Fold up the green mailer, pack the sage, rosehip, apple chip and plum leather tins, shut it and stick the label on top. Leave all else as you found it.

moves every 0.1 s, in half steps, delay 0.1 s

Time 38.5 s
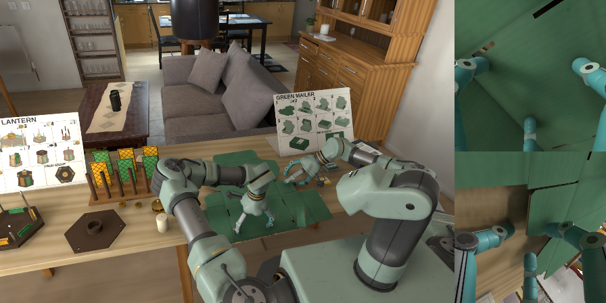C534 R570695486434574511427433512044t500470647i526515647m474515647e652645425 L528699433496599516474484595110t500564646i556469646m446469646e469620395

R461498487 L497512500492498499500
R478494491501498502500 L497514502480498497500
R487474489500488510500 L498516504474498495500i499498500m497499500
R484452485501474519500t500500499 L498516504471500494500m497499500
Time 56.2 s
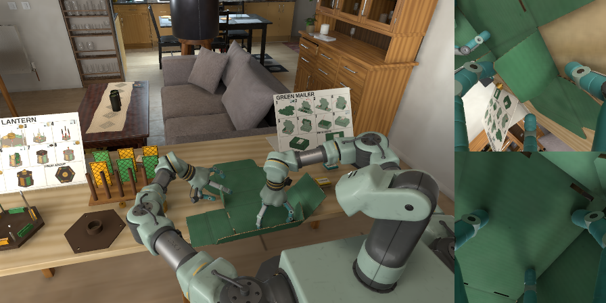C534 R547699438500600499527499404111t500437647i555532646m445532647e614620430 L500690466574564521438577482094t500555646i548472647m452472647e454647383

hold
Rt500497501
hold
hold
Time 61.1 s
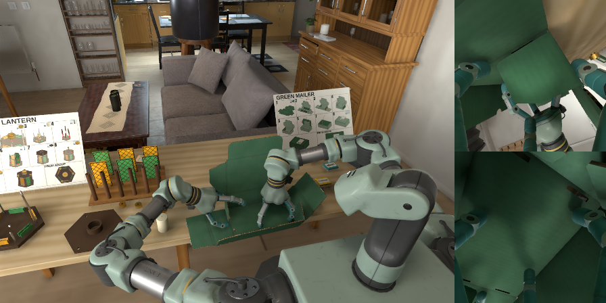C534 R547695438501600499528498404112t500435647i556531647m445530647e615617430 L509689439579557524472499596107t500562647i551468647m445469647e437656360

R529378482511502505500t500505500i496499500m503500499e541414478 Lt500496500i514500498
R549398489503520508500i497499500m502499500 Lt500496500i515499498
R567416503494542512500t500505500i493496500m506497500
R584436520485560516500t500498500i499500500m501500500 Lt500496500i516499498
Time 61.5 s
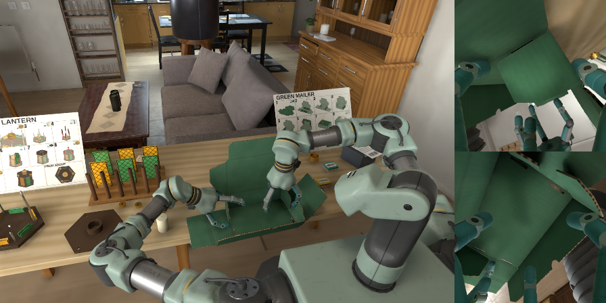C534 R552673436497600504523505403100t500441647i549528647m450529647e626601426 L510689439579557523472499596108t500563647i552469647m445469647e437656360

R593444529480570520500t500502500i496498500m505497500
R598452532475574521500t500499500i503502500m497501500 Lt500497500i517498497
R600454531475576521500t500501500i503502500 Li518498497
R601466526474576522500
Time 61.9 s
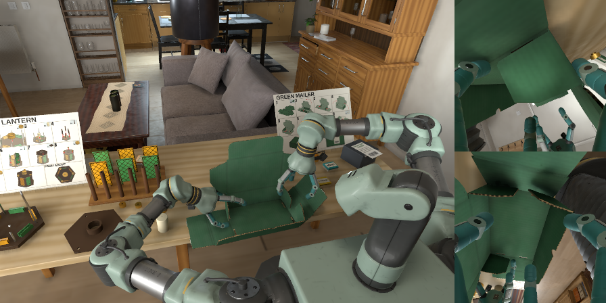C534 R565665440487599497488496401094t500443647i546527647m454527647e641602424 L510689439579557523472500596108t500563646i552469647m445469647e437656360

R600478521474576522500t500499500i503502500m497502500 Li519498497
R601500513473576520500i502501500 Lt500497501
R602516507471576518500t500498500i503501500m498501500 Li520498497
R601528503471576518500t500498500i502501500 Lt500497501
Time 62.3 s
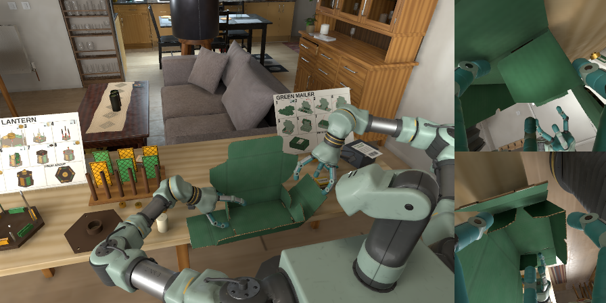C534 R582660444471595491448477418100t500442647i550529647m449529647e662608417 L510689439579557523472500596109t500564646i552469647m445469647e437656360

R600532501473574520500t500498500i502501500m498501500 Li521497497
R590542501474568519500t500498500 Li521497496
R575558497479560518500
R541588495488540514500 Li522497495
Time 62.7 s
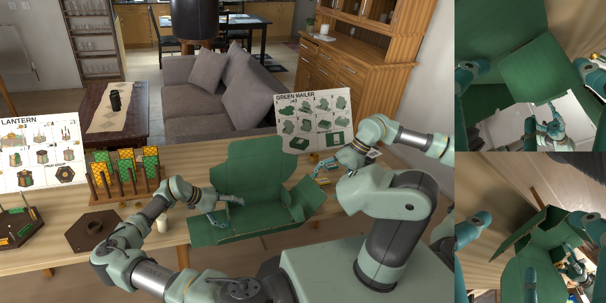C534 R599666444457590492422458453105t500440647i552530647m448530647e681618407 L510689439579557523472500596109t500564647i553469647m445469647e437656360

R508604491497520510500e524552482
R492582493502504506500e505532496 Lt500497500
Re500514503 Li522496495e502506503
R496510498 Li522496495
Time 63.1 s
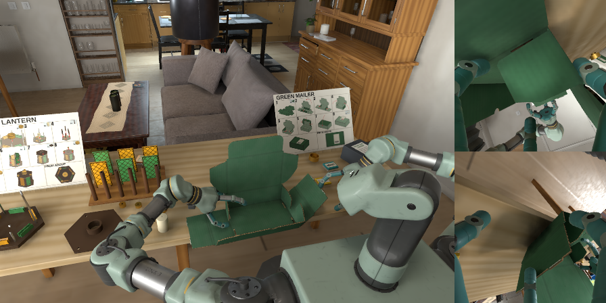C534 R603681444449586496419451469105t500439647i552530647m447530647e687627401 L510689439579557523472500596110t500564647i554469647m445469647e437656360

Li523496495
Lt500496500i523496495
R496500495
R477498489502500499500 Li523496495
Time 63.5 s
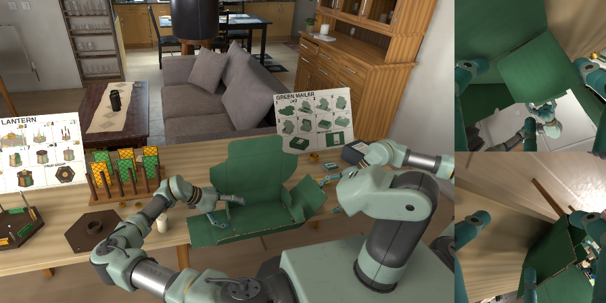C534 R603683444449586496419450469105t500439647i552530647m447530647e687627401 L510689439579557523472500596110t500565647i554469647m445469647e437655360

R456496480i501501500
R438488476506500498500
R433480477509502498500t500499500m499501500 Li524496495
R433474477512502499500
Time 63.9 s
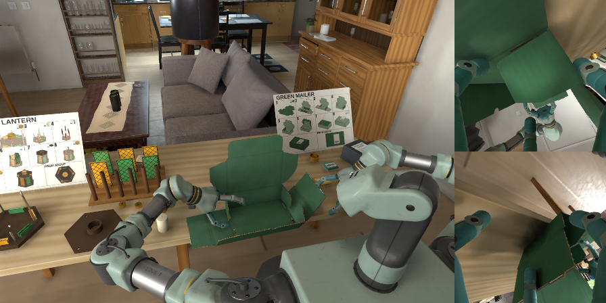C534 R596682441449586498419451468106t500439647i553531647m447530647e684627405 L510689439579557523472500596110t500564646i554469647m445469647e437655360

R435472478513500501500t500499500i501500500 Li524495495
R433478477512498499500 Lt500496500
R432484478513498498500t500499500i501501500m498501499 Li524495494
R432496478514498495500 Lt500496500
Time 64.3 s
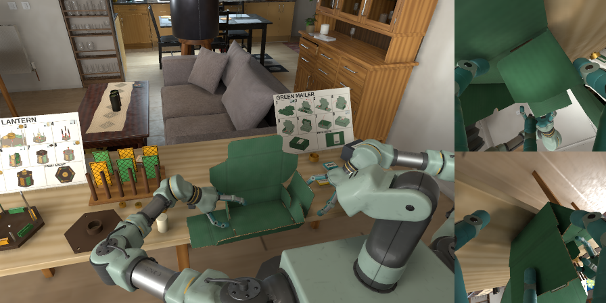C534 R586679438450586503418454465107t500438647i554531647m447530647e680625408 L510689439579557523472500596110t500564646i554469647m445469647e437655360

R432506478515496494500t500498500i502501500m497503499e439484542 Li525495494
R436514480517494490500 Lt500496501
R441518481520494490500t500498500i502501500m497504500
R456522488525492489500m497504500
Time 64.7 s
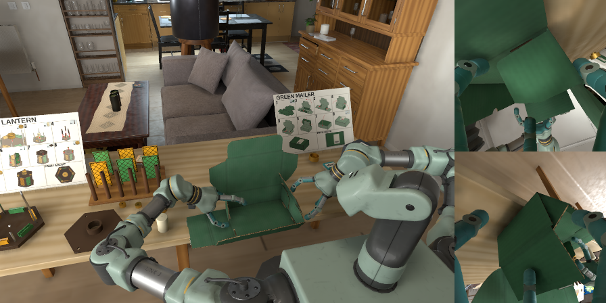C534 R575679435453588510417460460111t500436647i555532647m445530646e671622415 L510689439579557523472500596110t500564646i554469647m445469647e437655360

R470522492526492488500t500502500m501502500
R483516497521494492500t500502500i498499500m503502500
R491510502514496495500t500504500i501500500m505500500 Lt500495500
R494510505i495497501m505500501
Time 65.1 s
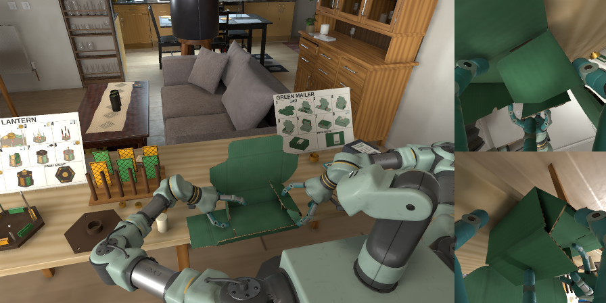C534 R569682434458588520417471452113t500437647i558533646m443530646e663621419 L510688439579557523472500596110t500563647i555469647m445469647e437655360

R490510507506498498500t500506500i490494502m509497501 Li525494493
R490510507506498498500 Lt500497500
R489510508508498497500t500503500
R490510510509498498500 Lt500498500
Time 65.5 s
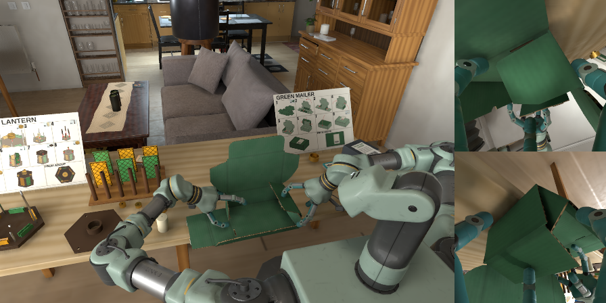C534 R568682434457588521418472449107t500442647i560533645m448529647e662621420 L510688439579557523472499596109t500562647i555469647m445469647e437655360

R490510510509500498500
R491510512509500498500t500501500i488495502m504499500 Lt500499501
R491510512509502498500
R489510513509502498500t500503501i486494503m504498501 Li525493493
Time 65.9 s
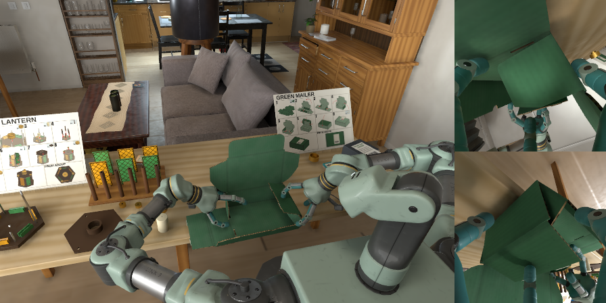C534 R567682435457587522420474447102t500444647i558532645m453527647e661620420 L510688439579557523472499596110t500563647i555469647m445469647e437655360

R489512513512502499500t500500501i491496503m500500501 Lt500498500
R489512513t500502500i489495503m502498501 Lt500499500
R489514513512500499500t500499499i492498502m498501500
R489514513t500502499i488496502m501499500
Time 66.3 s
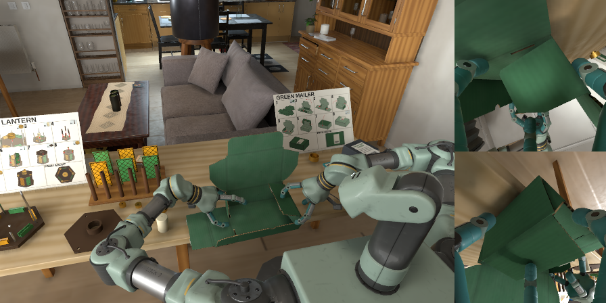C534 R566681435456587523420475445098t500445648i557530645m456526647e661620421 L510688439579557523472499596110t500563647i554468646m445469647e437655360

R488514514512502499500i488495502m501499500
Rt500502500
Ri489496503
Li526493493
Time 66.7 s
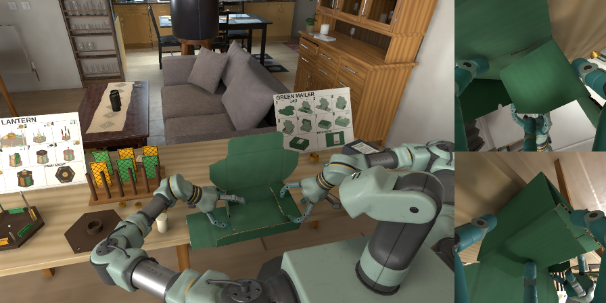C534 R565681436456586524421476443092t500447647i554529645m458524647e660620421 L510688439579557523472499596109t500563647i554469646m445469647e437655360

Lt500500499
R494518509
Rt500503500i491494501m505498499
Rt500510499i488492500m509497499 Li527493493
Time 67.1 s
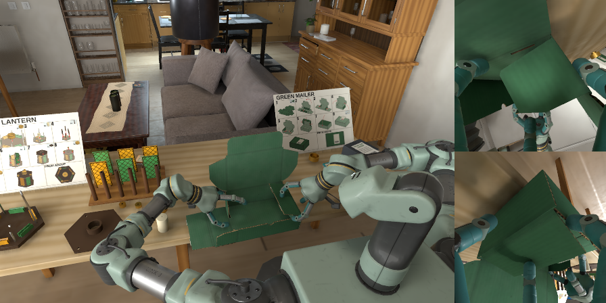C534 R565681437456586525421476444089t500447647i547529646m457523647e660620421 L510688439579557523472500596111t500565646i554468646m445469647e437655360

Rt500510499i490493499 Lt500497501i527494493
Rt500508499i492496499 Lt500497501
Rt500506500i491495499m507497499 Lt500496501i527495493
Rt500498501i497498500m500501500 Lt500495501
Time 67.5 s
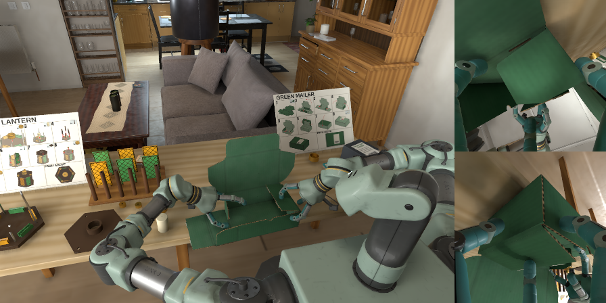C534 R564683437456586528420478444073t500457646i541524647m462521646e659621422 L510689439579557523472500596112t500566646i555467646m445469647e437655360

Rt500497501i497498500 Lt500495501i527495493
Ri497498500 Lt500495501
Ri496497500m498502501 L501514492505502504500t500495501
Rm498502501 L503512488514502505500t500495500
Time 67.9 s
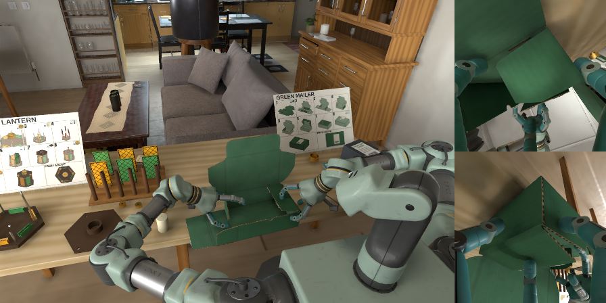C534 R564683437457586528420478444073t500456647i541524647m462521646e659621422 L510688439579557523472500596112t500565647i555468646m445469647e437655360

Ri496496500 L504510485520502507500t500494500
Ri496496500 L504510485522500509500
Ri495496500 L503512488i527496493
hold
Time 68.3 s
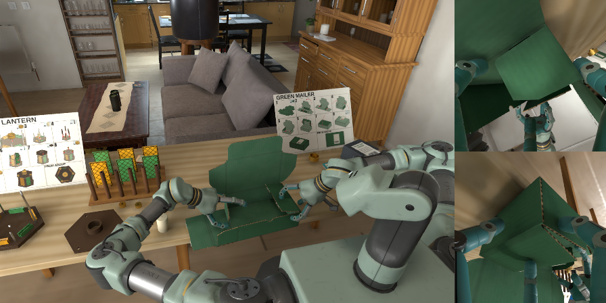C534 R564683437457586528420478444075t500456647i541523647m461523647e659621422 L510688438577557528472491596110t500564646i554468647m445469647e436655357

Ri494497499 L502514496504502502500i528496493
Ri494497499 Lt500494501i529495493
Ri493497499m501499500
hold
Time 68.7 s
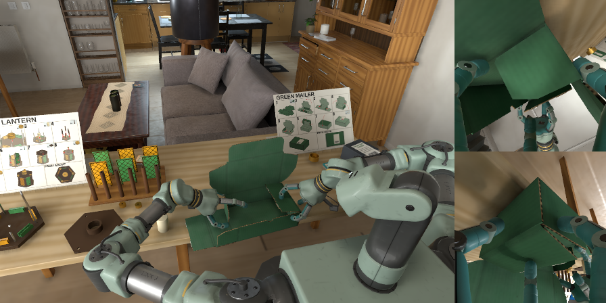C534 R564683437457586528420478444074t500456647i540522647m460523647e659621422 L510688437577557530472489595110t500564646i553468647m445469647e435655356

Li530496492
hold
R498500501496500498500i493497499m502499500
R484510499479508485500m502498500
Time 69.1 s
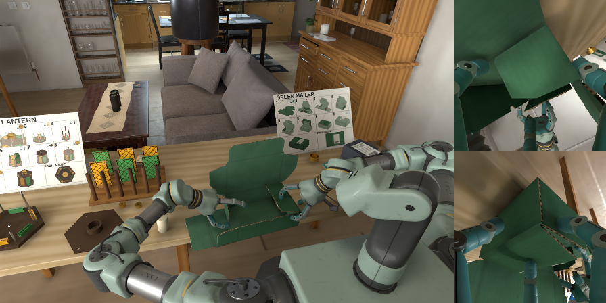C534 R564683437457586528420478444074t500456647i540522647m460523647e659621422 L510688437577557530472489595109t500563647i554468647m445469647e435655356

R472520496463514470500t500501500i496499499m501499500e409474532 Li531496491
R470528497455514456500t500501500i496499499m502498500e378466537
R476528498457508452500t500503500i498501500m504499500e376468531 L502514499504502502500i531495491
R489526498469502461500t500504500i494499500m506498500e408480520 Lt500496500
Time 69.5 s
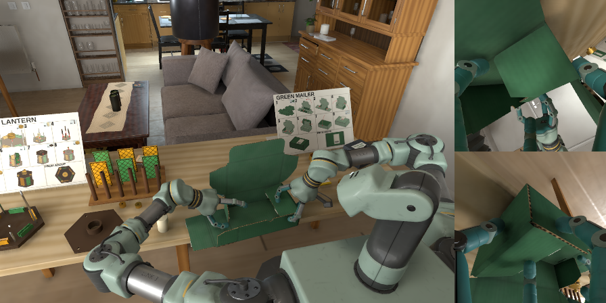C534 R561687437473596513413482453072t500457647i539520646m461522647e648618426 L510688437577557530472489595109t500563647i554468647m445469647e435655356

R499520496481500474500t500507499i489496499m510495499 L503514498
R506518495489498485500t500512498i483492497m514491497
R510520493493498490500t500513497i484491496m513491496
R509520496493496490500t500515497i484489496m511491497 Li531495491
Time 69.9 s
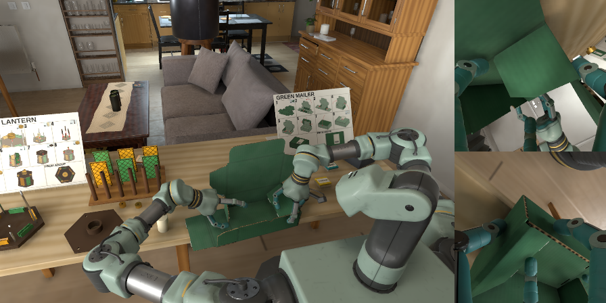C534 R561690436488599501411490455060t500460646i534520646m470518645e637615428 L510687437577556530472488595109t500563647i554468647m445469647e435655356

R508520497493496490500t500514496i484488495 L502516499t500497500
R508520497494496492500t500514497i485488496 Li532495491
R506522495497494492500i486488496
R508524494499490496500 Li532495490
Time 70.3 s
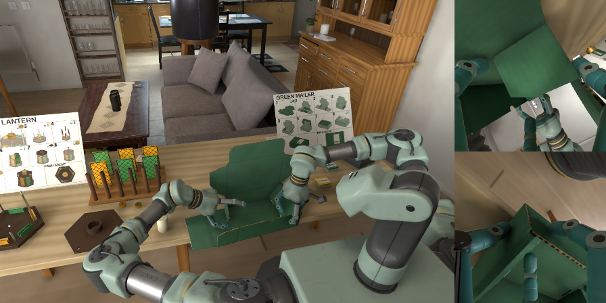C534 R563692435494600498412493453046t500467645i529516645m476513644e634615429 L510687437577556530472488595110t500563647i554468647m445469647e435655356

R506524495501486494500
R508522497502486496500
R508520497502486496500t500511498i489492496m506495499
R508516497502488499500
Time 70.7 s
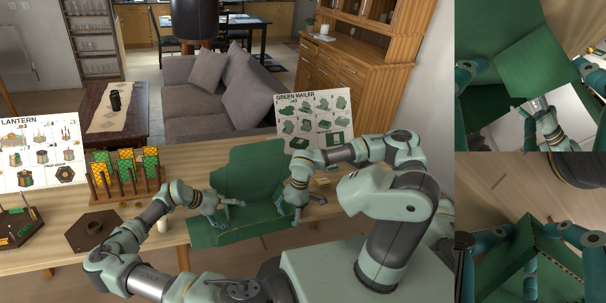C534 R565696434497600498415497447038t500472644i525511644m478513644e633616429 L510687437577556530472488595110t500563647i554468646m445469647e435655356

R508512497500490500500 Lt500497500
R508508497500492503500t500509498i489493497m505496499 Li532494490
R506506495500492503500
R508506497500492503500t500509498i490492497m504496499 Li533494490
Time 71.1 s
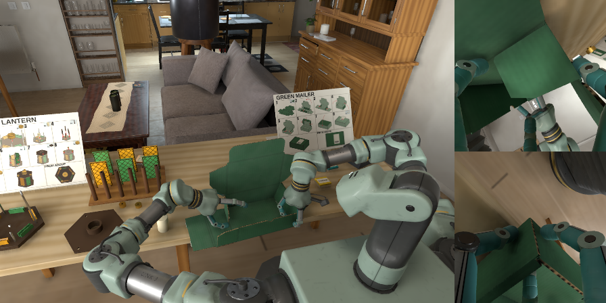C534 R566697434497600498419497442029t500476644i521510644m482510644e635617429 L510687437577556530472488595110t500564646i555468646m445469647e435656356

R508504497501492502500t500509498i490492496m505496499 Lt500497501
R508504497t500510497i490491495
R508504497501494502500
R509504496498494501500t500509497i490490495m505497498
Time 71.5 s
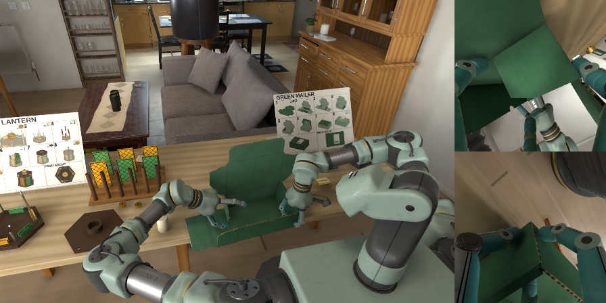C534 R567698434496600499421497439023t500480644i518509644m484508644e636617429 L510687437577556530472488595110t500564647i555468646m445469647e435656356

R509504496498492501500
R509502496498492501500t501508497i491491495m505497498
R508502497501494502500t501508498i491491496 Lt500497500
R508500497501496502500m505497499
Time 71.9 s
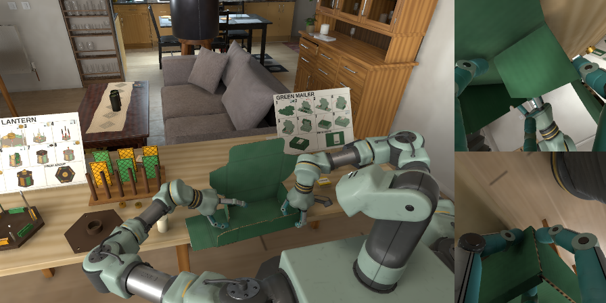C534 R568698433496600498424496435016t500483644i515506643m486507643e637617428 L510687437577556530472488595110t500564647i555468646m445469647e435656356

Rt501507498
Rt501508497i492491495m505497498
Ri492491495m506497498
Rt501508497 Li534495490
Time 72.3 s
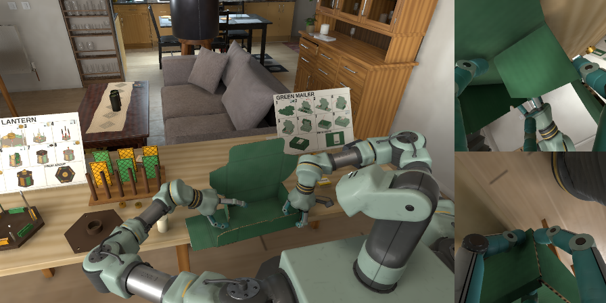C534 R569698433495600499424496435013t500485644i513506643m487506644e638617428 L510687437577556530472488595110t500564647i555468646m445469647e435656356

Ri492491495
Rt501508497m503498499
Rt501506497i494492496m500499500
Ri494493496m499500500 L502516499i518498497
Rt501506497i493492496m502499499 L502506499t500494500i498503500m506503500
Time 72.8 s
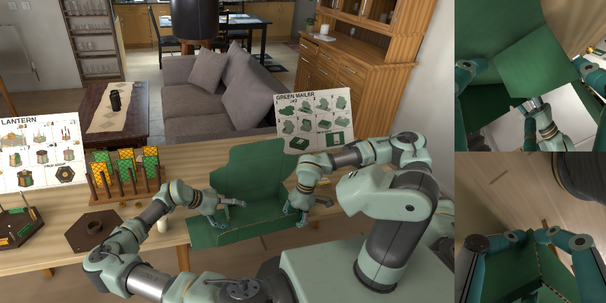C534 R569698433495600499424496435011t500486644i513506643m489505644e638617428 L510687437577556530472488595110t500564647i555468646m445469647e435655356

Rt501507497i491491495m504497498 L496498498t500487500i487509500m514508500
L464498499t500476499i473517498m527516498
Rt501509496i490491494 L432500498500498500500t500468496i461522491m537521491
R500498497t501508497i493493496m501498500 L419496495489490495500t500475495
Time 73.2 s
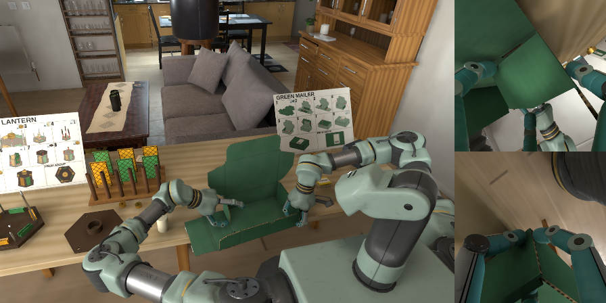C534 R569698433496600499424496435010t500486644i512504644m489505644e638617428 L509688437577557530473487595082t500551647i542476647m459476647e435655355

Rt501509496i492493495m503497498 L433484490476480491500t500515501i518489502m482489502
Rt501505498i496497498m500499500 L456470488459466485500t500525503m468482505
Rt501506497i495496497m502497499 L473458487449456481500t500505503i513492505m484491505
Rt501507496i493495496m504496498 L485452483442450478500t500498500i504497500m495498500
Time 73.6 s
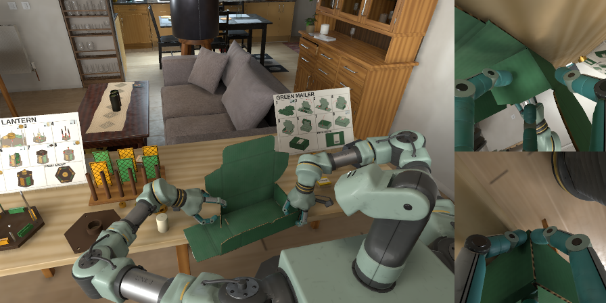C534 R569698433495600499424496435009t500487644i511503643m489506644e638617428 L497686436576557531463499593072t500549647i536479647m463479647e432653350

Rt501508496m506495497 L493448483439448478500t500499500i502499500m499500500
Rt501508496 L495448484439448478500m498499500
Rt501508496i493494496m505495497 L499448486439448478500t500501500i501500500m501500500
Rt501508496 L506452488441450477500
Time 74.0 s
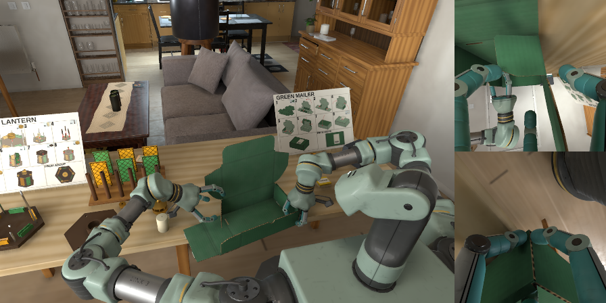C534 R569698433495600499424496435009t500487644i511503643m489505644e638617428 L494678434574558534440535571081t500548647i542476647m458476647e429647347

Rt501508496 L517456493445452479500t500496500i497502500m503502500
L530464498451460481500t500496499i495503499m505503499
L542470504458466484500t500488498i485509497m515509497
L553476508461472484500t500498500i497501500m503502500
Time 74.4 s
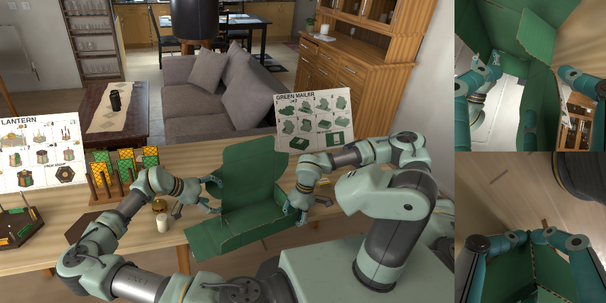C534 R569698433496600499424496435008t500487644i511503643m489505644e638617428 L496671433572561535430562536074t500545647i539478647m461477647e428643347

L561480512462472486500t500489498i487507497m512507497
L564482513463472487500t500500501i502498501m498498501
L567482513465472486500t500498501i500500501m500500501
L565484514465474486500
